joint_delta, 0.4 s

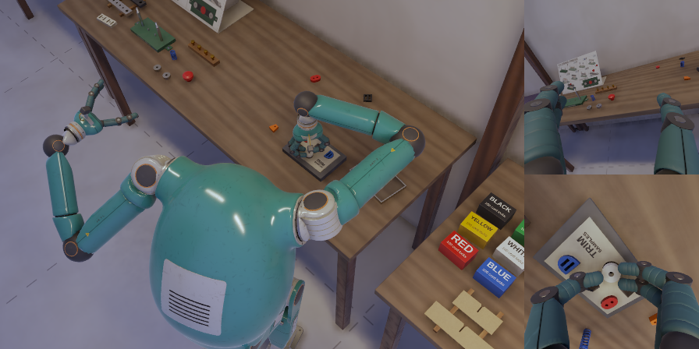R joints 111 56 -64 124 95 -96 -27, 401 -82 39, 0 -1 -100, -51 86 0, 18, tips 0 -19 130, 12 16 131, -12 15 130. L joints -21 29 89 129 132 -58 28, 262 499 221, 96 -27 -7, -27 -89 -36, 126, tips 0 75 145, 12 -74 147, -12 -74 147. Torso joints 332. Base. Camera -547 -493 1445, 48 30 -82, 41 -91 -10

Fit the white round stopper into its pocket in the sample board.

R497500499500496502499485t500503499i500495498m500497499 B500500500
